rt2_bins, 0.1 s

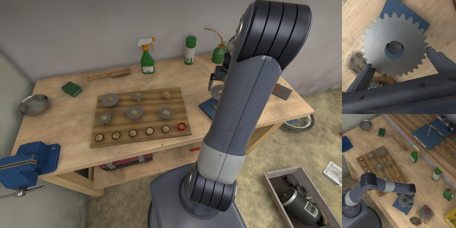R 441 -265 118, 1 0 -100, 43 90 0, 105. Camera 10 131 668, 55 -17 -82, -30 -95 0

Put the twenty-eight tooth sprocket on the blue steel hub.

0 128 127 128 128 128 128 28
